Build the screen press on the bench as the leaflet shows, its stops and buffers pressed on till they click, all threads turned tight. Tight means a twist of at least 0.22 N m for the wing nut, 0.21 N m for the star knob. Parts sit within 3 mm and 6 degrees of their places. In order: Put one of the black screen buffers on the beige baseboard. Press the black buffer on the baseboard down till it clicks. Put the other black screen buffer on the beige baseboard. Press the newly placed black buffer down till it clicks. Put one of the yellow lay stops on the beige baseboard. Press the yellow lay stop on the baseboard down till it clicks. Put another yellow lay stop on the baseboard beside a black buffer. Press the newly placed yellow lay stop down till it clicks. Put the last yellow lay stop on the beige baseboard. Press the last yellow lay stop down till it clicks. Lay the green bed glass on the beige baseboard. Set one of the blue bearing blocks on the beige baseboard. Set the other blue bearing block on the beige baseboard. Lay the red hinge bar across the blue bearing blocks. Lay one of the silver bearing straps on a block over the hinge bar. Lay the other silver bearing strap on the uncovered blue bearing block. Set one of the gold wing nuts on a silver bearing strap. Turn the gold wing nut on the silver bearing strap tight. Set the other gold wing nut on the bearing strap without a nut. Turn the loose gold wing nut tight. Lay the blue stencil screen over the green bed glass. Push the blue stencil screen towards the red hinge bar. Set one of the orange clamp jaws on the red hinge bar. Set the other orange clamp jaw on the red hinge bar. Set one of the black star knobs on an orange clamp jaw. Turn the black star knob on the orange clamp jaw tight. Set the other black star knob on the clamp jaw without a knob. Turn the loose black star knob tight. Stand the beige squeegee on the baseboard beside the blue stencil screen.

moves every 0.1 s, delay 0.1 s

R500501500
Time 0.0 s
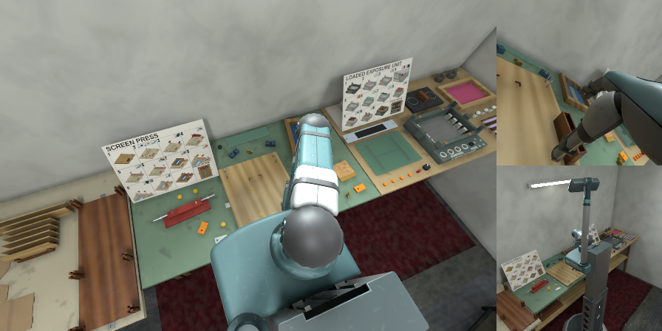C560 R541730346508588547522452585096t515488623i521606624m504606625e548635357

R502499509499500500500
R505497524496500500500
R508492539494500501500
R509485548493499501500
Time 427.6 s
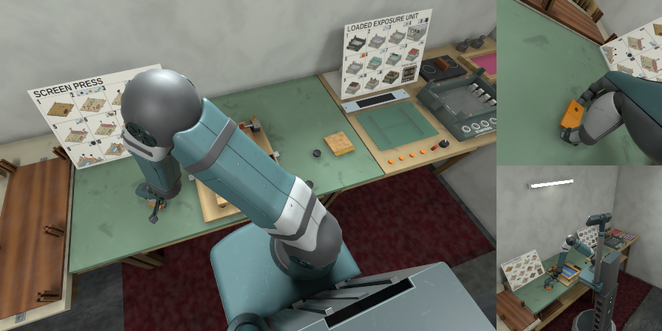C560 R419692324500600500410500543032t515514624i515577625m506544571e473557303

hold
R500500500t500506500m500500497
R500491500
R501481501
R507478507500502500500
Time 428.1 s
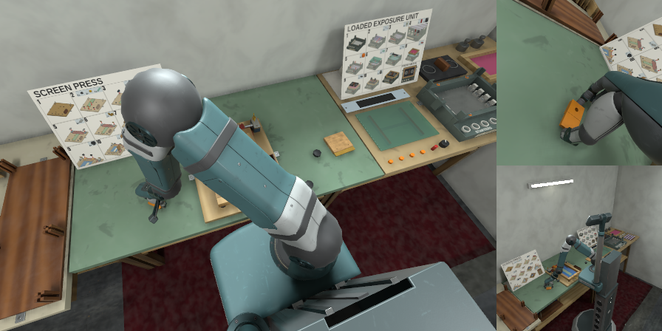C560 R419690324500600499410500543032t515514624i515577625m506544567e474556302

R515481515500505500500
R526483526500509500500
R534485534500512500500
R539487538500513500500
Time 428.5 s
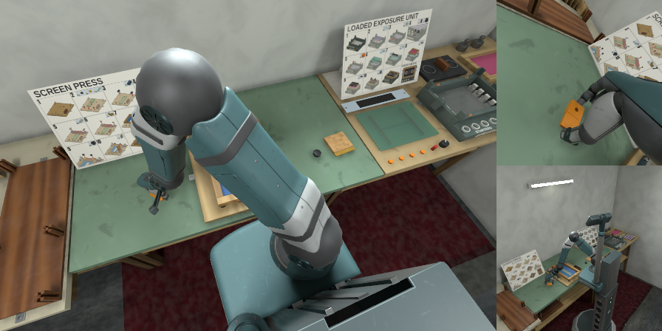C560 R425682330499600499413500549032t515514624i515577625m506544566e482549303

R540489540500514500500
R541491542500514499500
R541491543500514499500
R542492543500515500500
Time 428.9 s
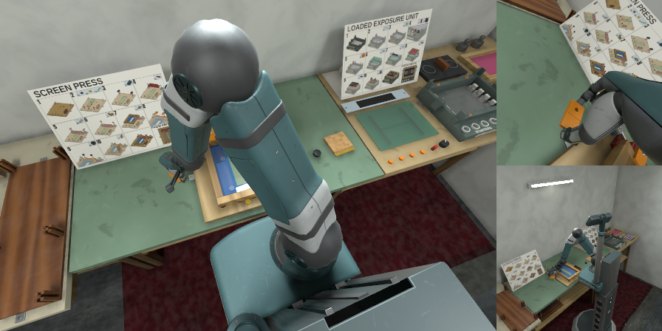C560 R440676345499600499424500565032t515514624i515577625m506544566e492544307

R542493542500515500500
R543494543500515500500
R543494543500514500500
R543494543500514500500
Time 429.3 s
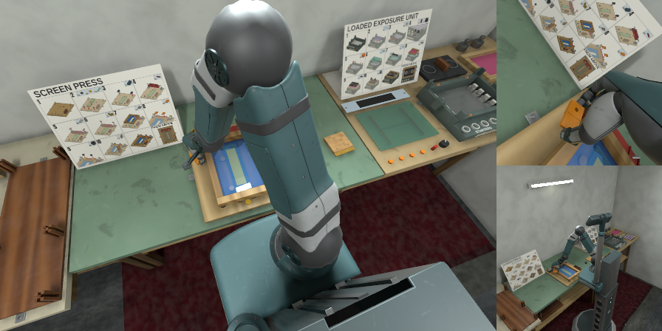C560 R456673362498600499440500580032t515514624i515577625m506544566e502542312

R543495543500514500500
R543496543500514500500
R543498543500513500500
R543499542501512499500
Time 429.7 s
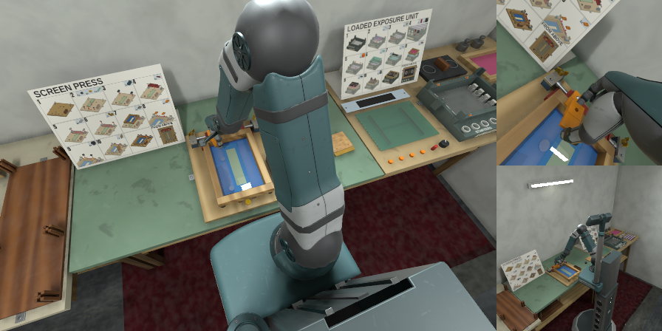C560 R473670379498600499457500590032t515514624i515577625m506544566e509542316

R541502539501511499500
R533505531501509500500
R523508522500507500500
R513506512
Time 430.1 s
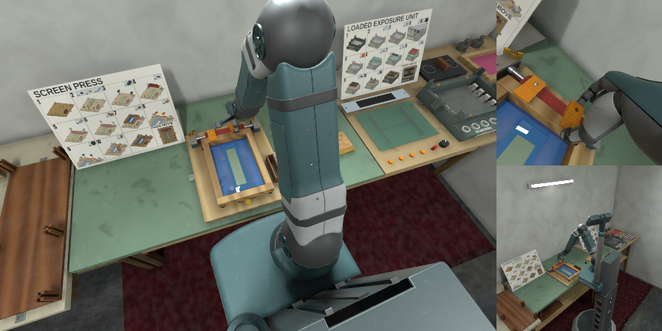C560 R487671393498600499472500596032t515514624i515577625m506544566e515544323

hold
hold
hold
R501501501
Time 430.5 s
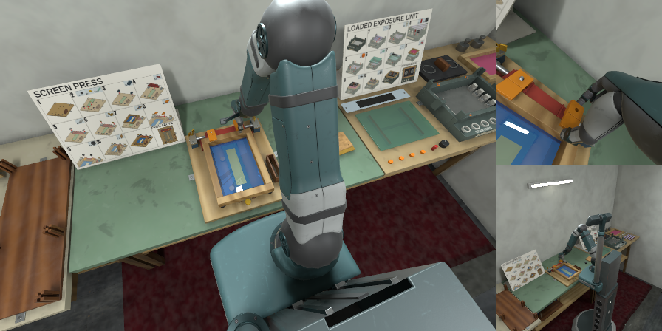C560 R491672397498600499475500597032t515514624i515577625m506544566e516546325

hold
hold
R501501500
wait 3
R500504501
R500508501500499499500
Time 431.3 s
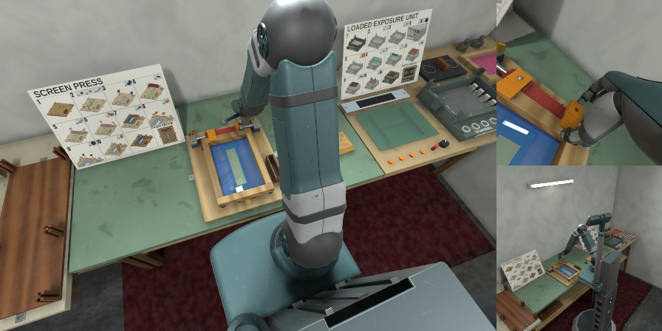C560 R491672397498600499475500597032t515514624i515577625m506544566e516546325

R500509501
R500508500
hold
hold
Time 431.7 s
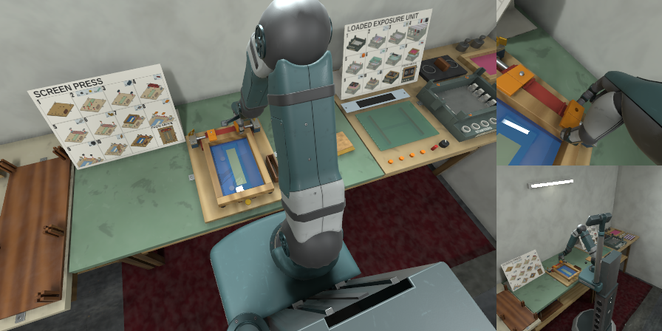C560 R491675397499600499474501596032t515514624i515577625m506544566e515547327

R500501500
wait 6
R500505500
R499509501
R499510501t499506500i501494500
R500508501
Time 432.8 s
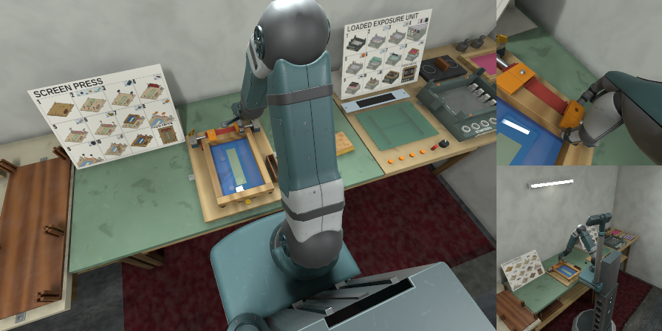C560 R491676397499600499474500596032t515514624i515577625m506544566e515549328

R500505500
hold
hold
hold
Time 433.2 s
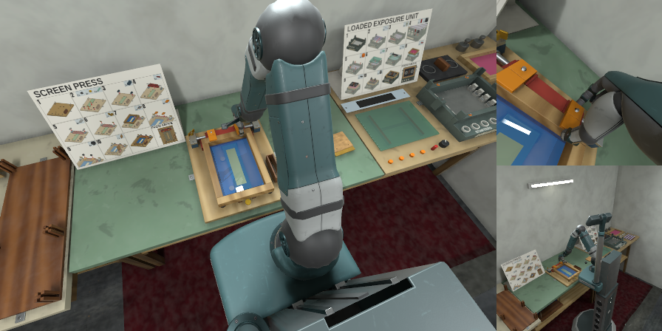C560 R491679397499600499474500596032t514513625i515576626m506544566e515550330

Rt500503500i500497500
Rt500499500i500499500
Rt500498500i500502500
Rt500496500i500504500
Rt500494500i500509500m500500502
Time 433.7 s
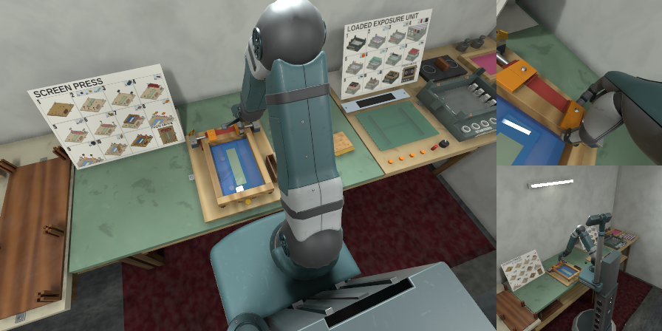C560 R491679397499600499474500596034t514512625i515577626m506544566e515550330

Rt501496500i500507500m500500505
Rt501500500m500500506
Ri500500499m500500505
hold
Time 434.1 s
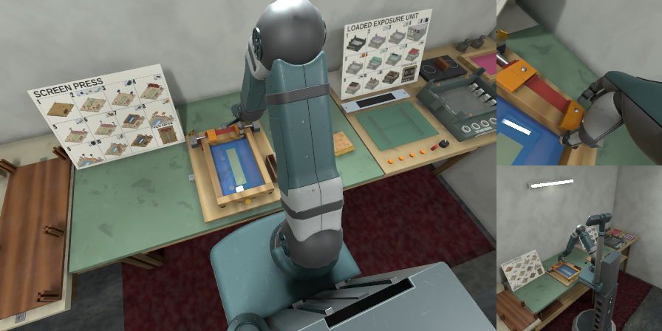C560 R491678397499600499474500596042t514507625i515585626m506543571e515550330

Rm500500502
hold
hold
R501498500
R502492501
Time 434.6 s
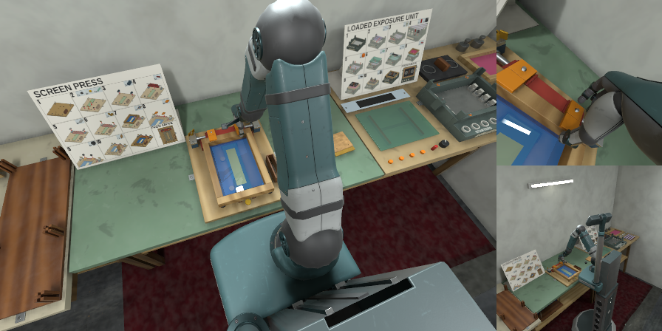C560 R491678397499600499474500596040t515509625i515584625m506543574e515550330

R502488501500501500500
R503487500
R502491500
R501495501
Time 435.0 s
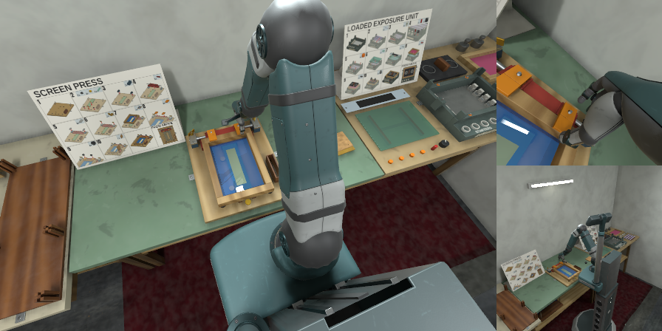C560 R492673397499600499474500597040t515509625i515584625m506543574e516547327

hold
R500501500
hold
Ri500501501m500500501
Rt500495500i502507501m499501511
Rt500488500i505511501m498510532
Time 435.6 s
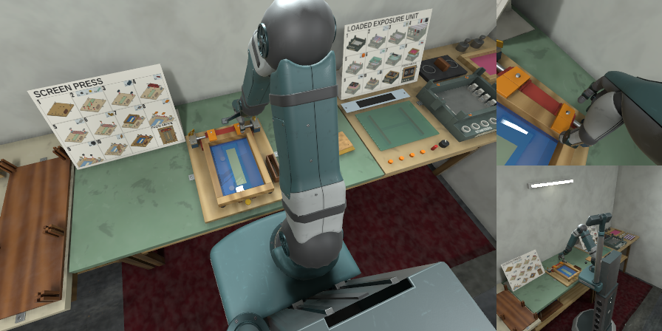C560 R492673398499600499474500597040t515509625i515585626m506543575e516546326

Rt501482499i506517499m499538547
Rt501483498i506512499m501559538
Ri505508499m502545520
Rt500496499i503505499m502527502
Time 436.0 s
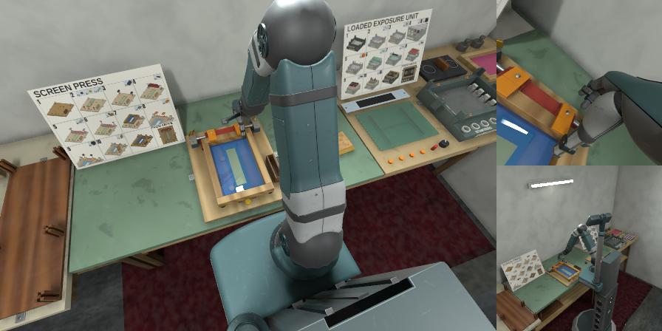C560 R492673398499600499474500597090t515490624i522602625m505587625e516546326

Rm500512499
Rm500508499
R504498499500501500500t500511501i500488501m500488500
R509492497500502500500m500488500
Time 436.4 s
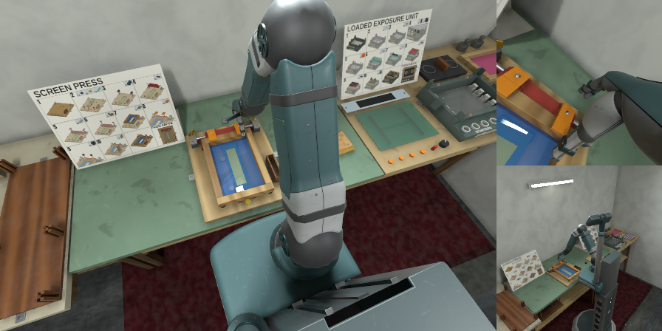C560 R492673397499600499475500597096t515488623i524605625m506605625e516546326

R521490494501504500500t500514501i500488500m500489500
R536493489501507500500t500512500i500490500m500488500
R547497486500510500500t500512500i500489500m500488500
R551500484499511500500t500512500i500488500m500488500
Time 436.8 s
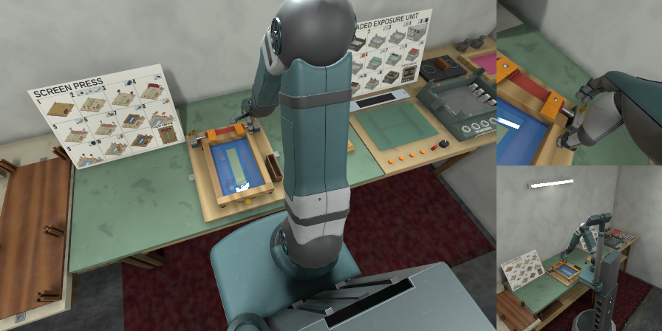C560 R503669394499600500482499598068t515505625i524588626m506588626e520543322

R552503484499512499500t500503500i500499500m500500499
R553504484500512499500t500506500i500499500m500498500
R554505484500512499500t500503500i500497500m500498500
R555506484500513499500t500502500i500497500m500497500
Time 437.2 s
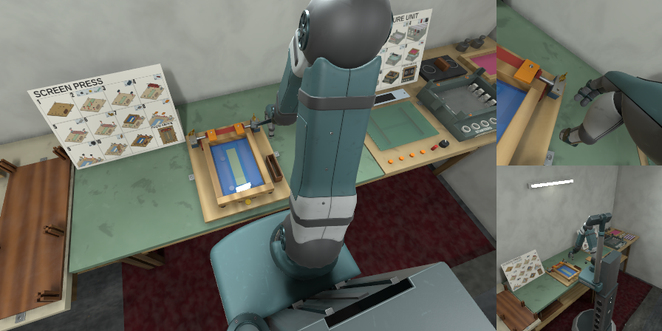C560 R523669387499600500499500600054t515513625i524583626m506582625e528540318

R555508484500514499500t500501500i500497500m500498500
R555509484500514499500t500503500m500498500
R555509484499514499500t500499500m500499500
R555510483499514499500t499500500
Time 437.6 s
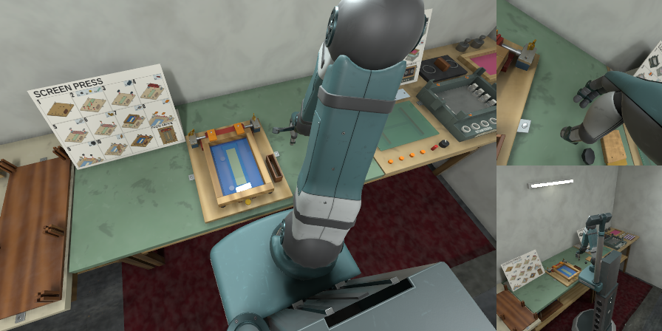C560 R544672381499600500518500598048t516516625i524579626m506578625e536540317

R553512484500514499500t500499500
R551513484500513499500
R543515486500511499500
R532515490500508499500
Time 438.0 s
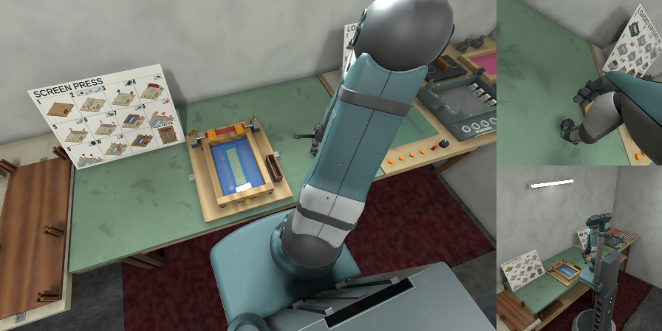C560 R564676375499600500537500593048t515515625i524579626m506578625e545542318

R521513494500505499500
hold
hold
R501501499
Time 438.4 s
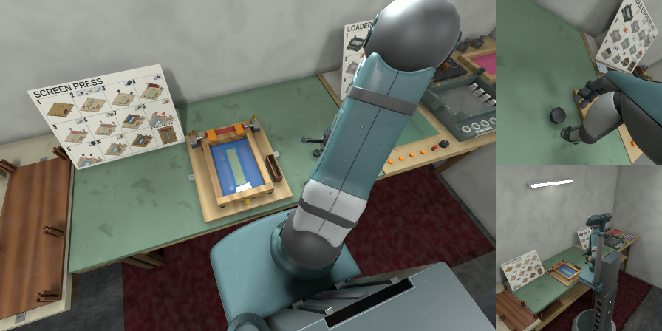C560 R571680373500600500542500591048t515515625i524579626m506578625e551545321

hold
hold
R496508503499499500500
R492514505499498500500
R492518505500498500500
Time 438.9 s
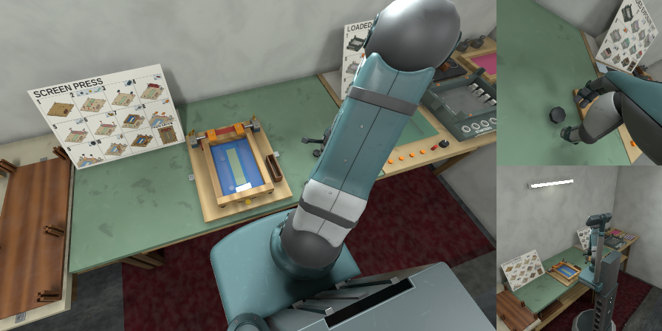C560 R571681373500600500542500591048t515515625i524579626m506578625e551545322

R495517504500499500500
R498516502
R499514501
R499510500
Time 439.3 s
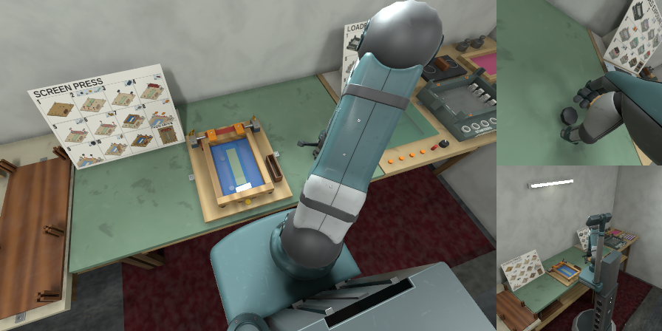C560 R569688375500600500540500592048t515515625i524579626m506578625e553550328

hold
hold
hold
Rt500505500i500495500m500495500
hold
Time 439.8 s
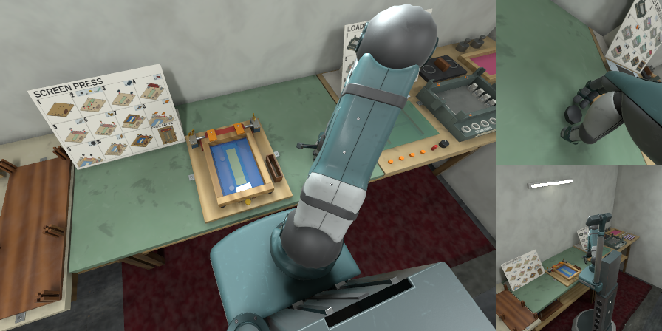C560 R568690375500600500540500592048t515515625i524579626m506578625e553552330

Rt500505500i500494500m500495500
Rt500505500i500494500m500495500
Ri500494500m500495500
Rt500504500i500494500m500495500
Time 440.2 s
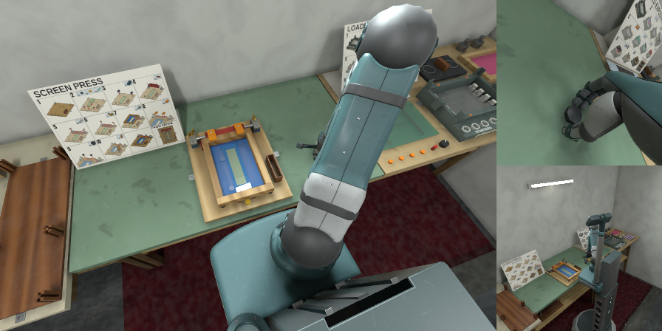C560 R568690375500600500540500592037t516520625i524572626m506572625e553552330

Rt500505500i500494500m500495500
Rt500505500i500494500m500495500
Rt499500500i500498500m500495500
Rt500503499i500497499m500499499
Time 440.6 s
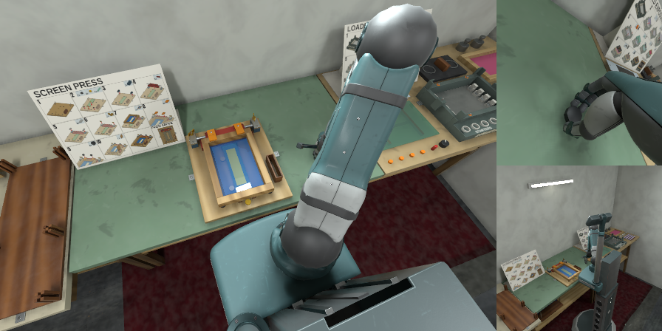C560 R568690375500600500540500592027t515524625i524566626m506566625e553552330

Rt500507498i499496498m500499499
Rt501512498i499495499m500498499
Ri499495499m500497499
Rt501509498
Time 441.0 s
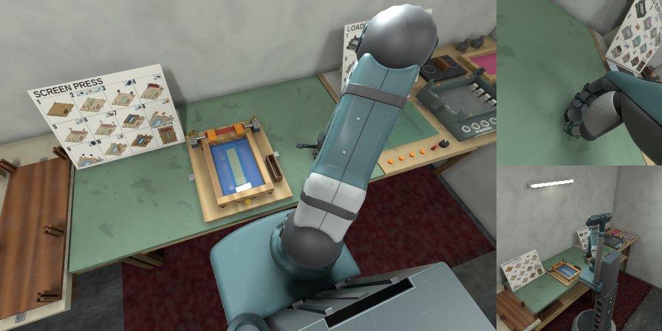C560 R568690374500600500540500592026t515525624i524566626m506566625e553552330

Ri499493498
hold
hold
R500491500
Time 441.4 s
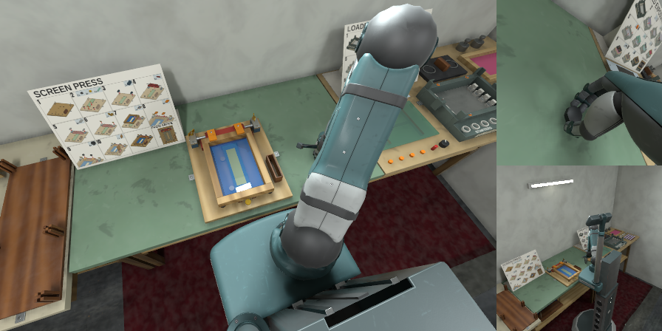C560 R568690374500600500540500592026t515525624i524565626m506566625e553552330

R499482500
R495482501500498500500
R488487504500496500500
R475489509500493500500
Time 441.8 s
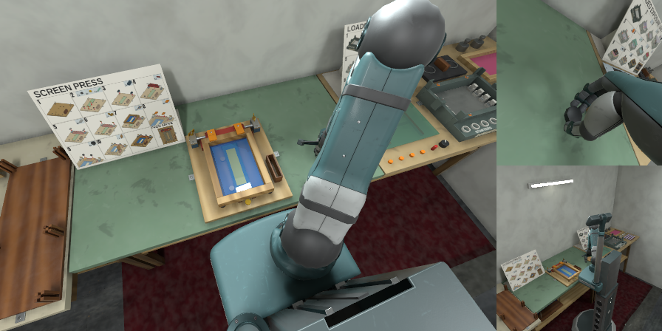C560 R568684375500600500539500592026t515525624i524565626m506566625e551548326

R462489513500489500500
R453489515500487500500
R450490516500486500500
R448491517500486501500
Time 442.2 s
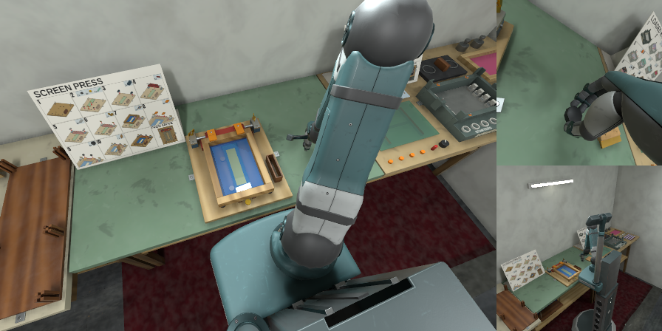C560 R554679379500600500526500597026t515525624i524565626m506566625e543544323

R447492517500486501500
R446492517500486501500
R447491517500487501500
R447491518500487501500
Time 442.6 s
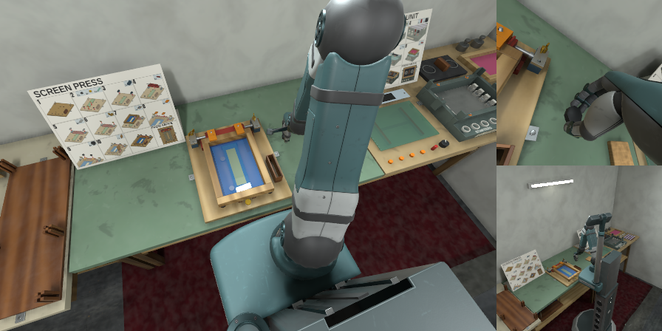C560 R534675386501600499506501600026t515525624i524565626m506566625e533543322

R446493517500487501500
R446494516500488501500
R446493516501489501500t502509499i499494499
R448494516501489501500
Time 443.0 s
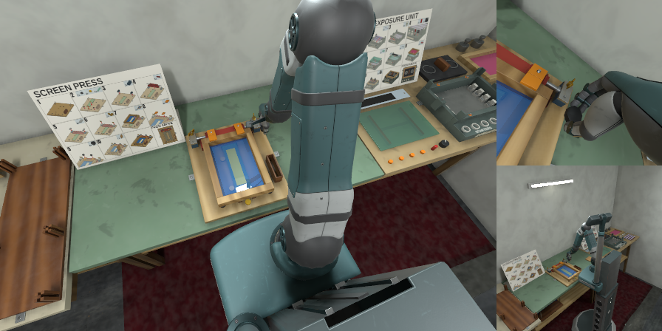C560 R513672393501600499488501599026t515525624i524565626m506566625e525543323

R452496515500490500500
R461499512500493500500
R472501508500495501500
R485502503
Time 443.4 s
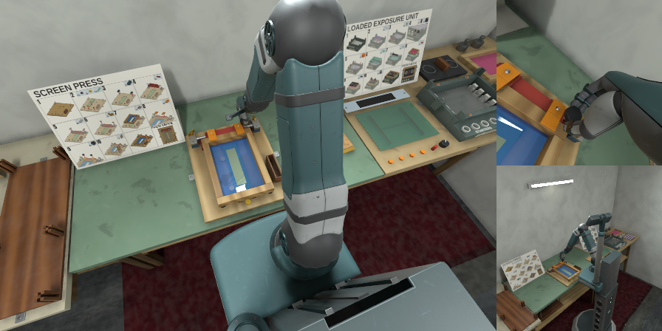C560 R495670399501600499474501597026t516525625i524566626m506566625e518545324

hold
hold
hold
R499504500
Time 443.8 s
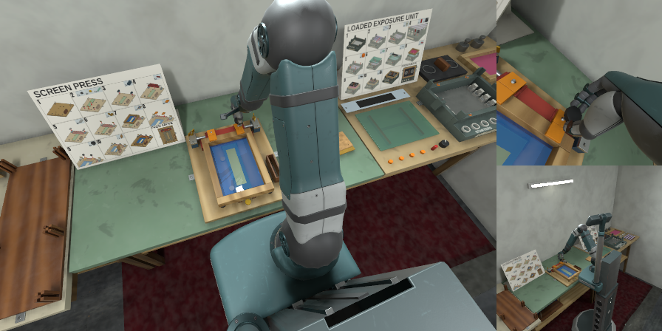C560 R491670400500600499473501596026t516525625i524566626m506566625e516546325

R498507499500501501500
R499508499
R500507500
R500505500
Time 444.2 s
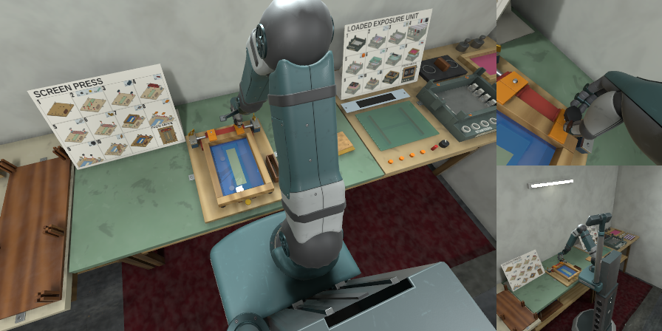C560 R490672400499600499473500596026t516525625i524566626m506566625e516547326

hold
hold
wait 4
R501501500499508505500t502513497i499492498m500495499
R502501500498515511500t502515496m500495498
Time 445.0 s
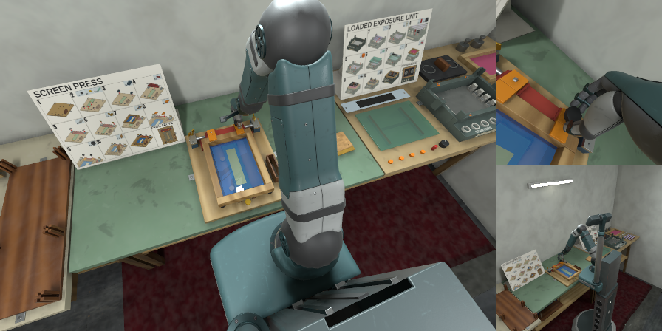C560 R490673400499600499473500596026t515525625i524565626m506566625e515547327

R503501500498520514500t503516496i499490497m500493498
R503502500499522516500
R503502499500522517500
R503502499502521518500
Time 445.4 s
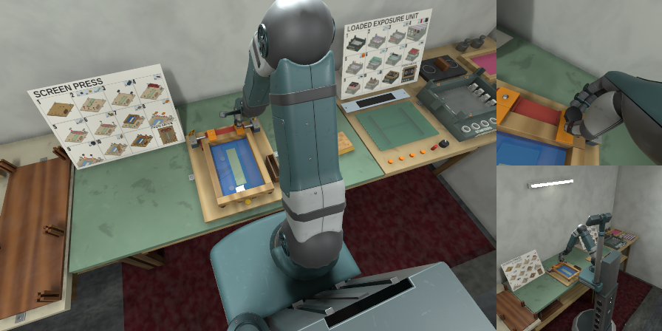C560 R491673400481598500499500600025t514525625i524565626m506565625e516547327

R502502498503521518500
R502502498504519518500
R502503498505515516500
R502502498505511512500
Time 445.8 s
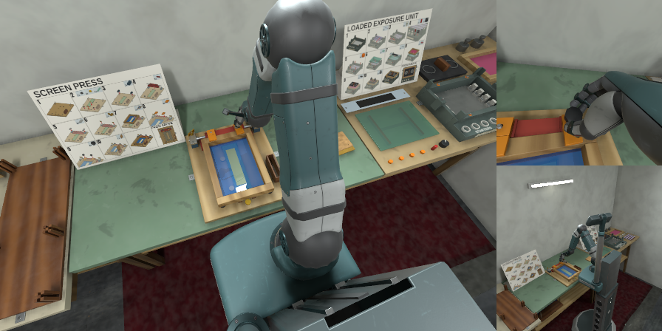C560 R491673399458590512528500596025t514525625i525565626m506565625e517548328

R501502499503506507500
Rt505516496
hold
hold
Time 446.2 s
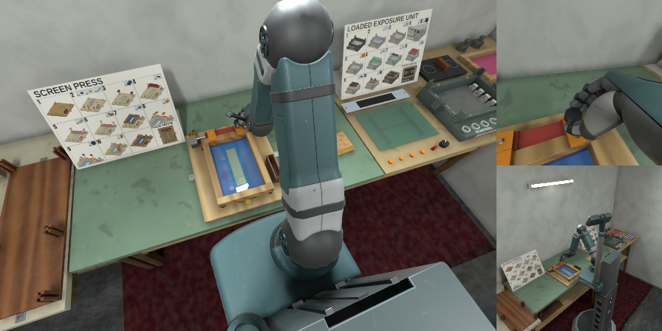C560 R491673399450584521538500593025t515525625i525565626m506565625e517550330

Rt502508499i499495499m500497500
Rt499500500i500501500m500501500
Rt499498500i500502500m500502500
Rt500496500i500504500m500505500
Rt500493499i500511499m500509500
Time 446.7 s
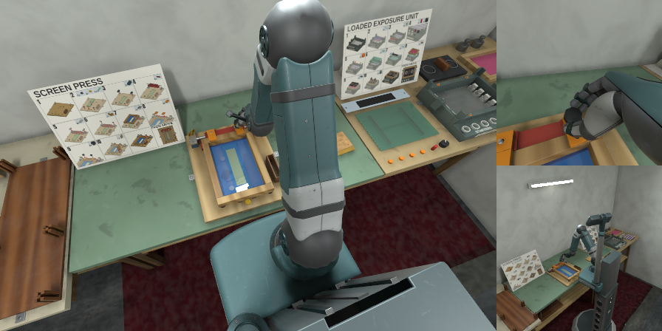C560 R491673399450584521538500593029t515523625i525567626m506566625e517550330

Ri499509499m500509500
Rt500498499i499505499m500505500
Rt500501500
R500499500t500502500i500499500
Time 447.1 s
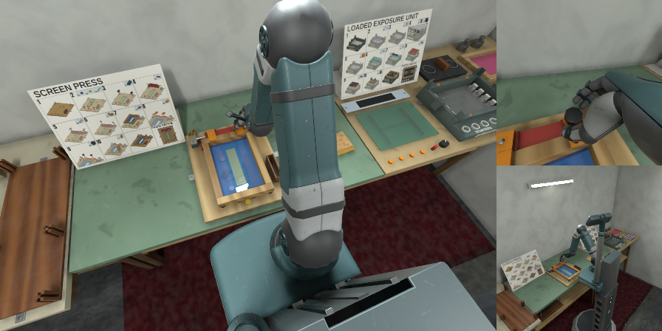C560 R491673399450584521538500593043t515517624i524575625m506575625e517550330

R500494500
R500490500
R500489500
R500492500
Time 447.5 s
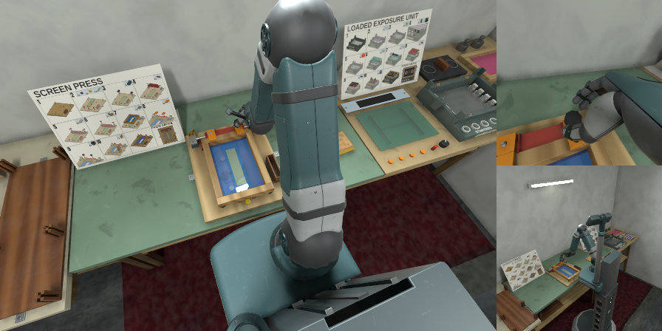C560 R491670399450584521538500593041t515519624i524574625m506575625e517548328

R500496500
hold
hold
hold
R499491501500495495500t500502500
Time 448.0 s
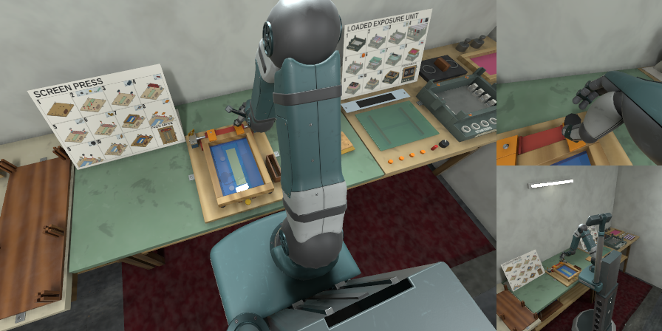C560 R491668399450584521538500593041t515519624i524574625m506575625e518546326

R498481502499489488500t500506499i499497500m500498500
R496478502499479478500t500502500i500499500m500499500
R494482502498469470500t500506500i500497500m500497500
R492487503498463467500t500500501i500499500m500499500
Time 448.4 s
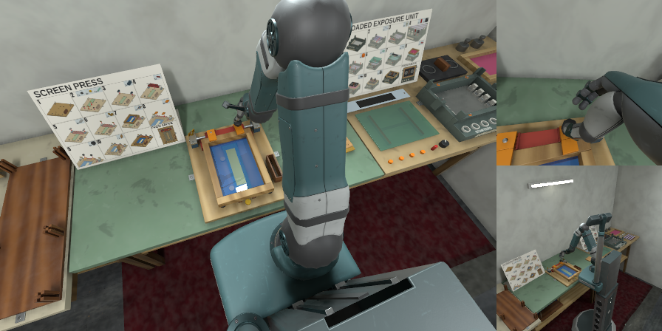C560 R491662400462591513522495597036t515522624i524573625m506574625e519542321

R492491502498460467500t500506499i500497499m500497499
R492495500498458468500t500498500i500500501m500499500
R493497500498457470500i500501500
R493499499498456472500m500501501
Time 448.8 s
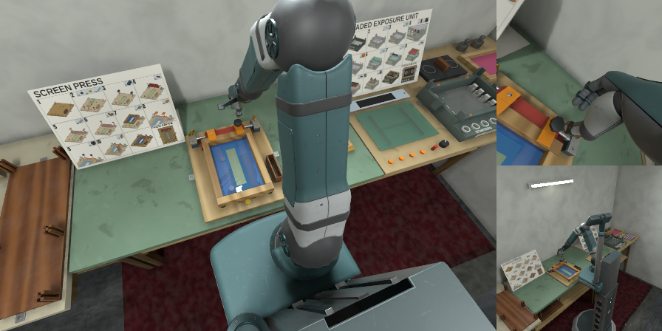C560 R490658400505600501465501594030t515526624i524571625m506571624e518541317

R494500497498456473500
R495501496498455474500
R496502496498454476500t500499500
R498504495497453477500
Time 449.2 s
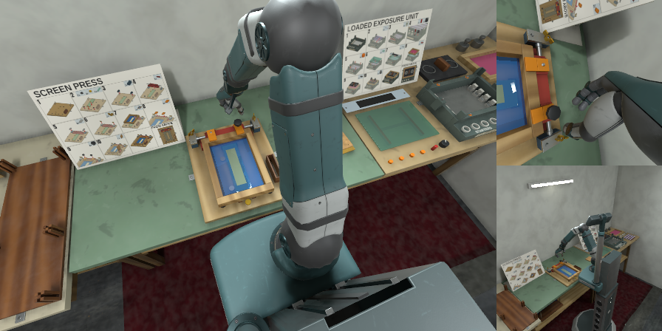C560 R489657399540591514421526555035t515522624i524572625m506572625e515542318

R499504495496452478500
R501504495496452480500
R502505495496451482500
R503506496495451483500
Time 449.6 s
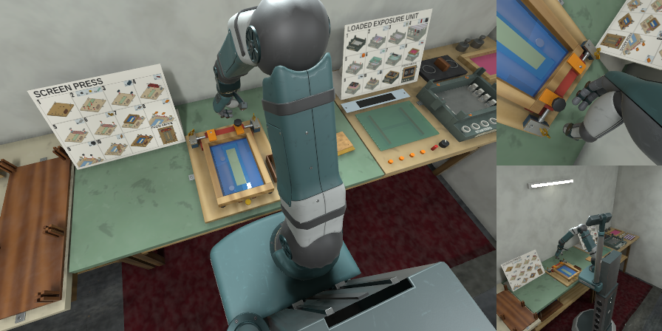C560 R489658398548577541416555494035t515522624i524572625m506572625e512543320

R505507497494450485500
R506508498493450486500
R507509499492450488500
R507511500492453491500
